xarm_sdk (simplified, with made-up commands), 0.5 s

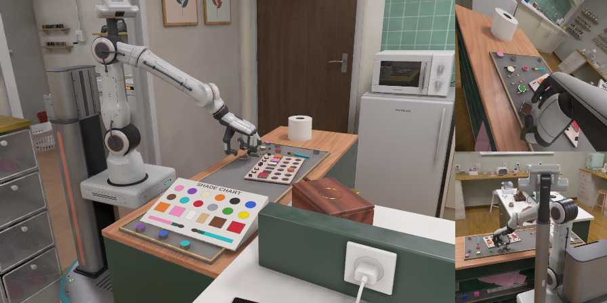R 523 170 29, 0 0 -100, 87 49 0, 21, tips 24 37 155, 24 96 156, 9 62 105, -14 57 94, -30 55 84. Base. Camera 1099 -1121 535, -42 85 -33, 90 43 -4
arm.set_servo_cartesian([522.7, 169.8, 28.7, 180.0, -0.1, 119.1])
arm.set_gripper_position(129)
arm.move_thumb(23.7, 36.7, 154.8)
arm.move_index(24.3, 95.6, 156.1)
arm.move_middle(9.1, 61.7, 105.1)
arm.move_ring(-13.8, 57.1, 93.6)
arm.move_little(-30.1, 55.2, 84.2)
base.move(0.0, 0.0, 0.0)

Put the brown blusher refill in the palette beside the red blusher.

arm.set_servo_cartesian([525.6, 170.8, 18.3, 180.0, -0.1, 119.1])
arm.set_gripper_position(128)
arm.move_thumb(23.8, 36.8, 154.8)
arm.move_index(24.3, 95.6, 156.0)
arm.move_middle(9.2, 61.8, 104.6)
arm.move_ring(-13.9, 57.0, 93.5)
arm.move_little(-29.7, 55.3, 83.9)
